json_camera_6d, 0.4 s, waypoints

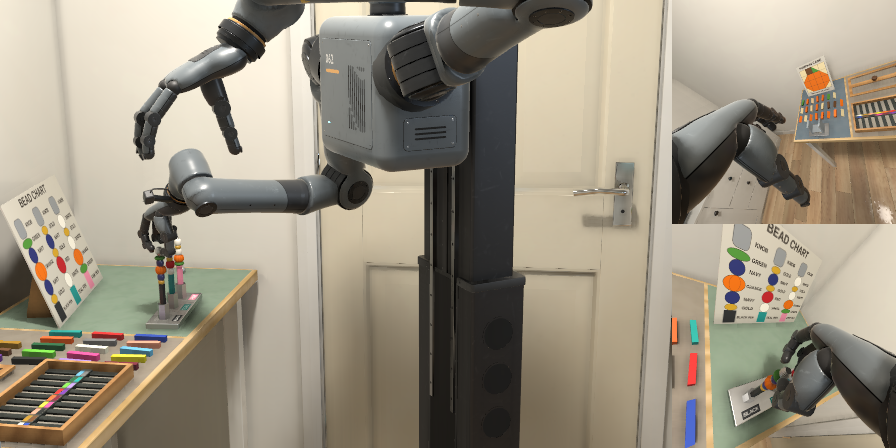R -365 62 1860, -4 96 27, -61 -24 76, 11, tips 17 27 107, 26 65 109, 6 44 74, -13 40 66. L -189 -101 1163, -4 97 22, 93 -5 37, 96, tips 17 13 122, 29 -106 123, 6 -107 125, -18 -107 121. Base. Camera 639, -2 -97 -23
{"right": {"position": [-0.365, 0.062, 1.860], "rotation": [-0.792, 0.138, -0.595, -0.609, -0.237, 0.756], "gripper": 0.011, "thumb": [0.017, 0.027, 0.107], "index": [0.026, 0.065, 0.109], "middle": [0.006, 0.044, 0.074], "ring": [-0.013, 0.040, 0.066]}, "left": {"position": [-0.189, -0.101, 1.163], "rotation": [-0.375, -0.222, 0.900, 0.926, -0.050, 0.374], "gripper": 0.096, "thumb": [0.017, 0.013, 0.122], "index": [0.029, -0.106, 0.123], "middle": [0.006, -0.107, 0.125], "ring": [-0.018, -0.107, 0.121]}, "base": [0.000, 0.000, 0.000]}

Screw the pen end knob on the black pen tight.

{"right": {"position": [-0.369, 0.061, 1.859], "rotation": [-0.013, 0.214, -0.977, -0.999, -0.050, 0.003], "gripper": 0.011, "thumb": [0.017, 0.027, 0.107], "index": [0.026, 0.065, 0.109], "middle": [0.006, 0.044, 0.075], "ring": [-0.013, 0.040, 0.067]}, "left": {"position": [-0.188, -0.102, 1.164], "rotation": [-0.376, -0.221, 0.900, 0.926, -0.049, 0.374], "gripper": 0.096, "thumb": [0.017, 0.013, 0.122], "index": [0.029, -0.106, 0.123], "middle": [0.006, -0.107, 0.125], "ring": [-0.018, -0.107, 0.121]}, "base": [0.000, 0.000, 0.000]}
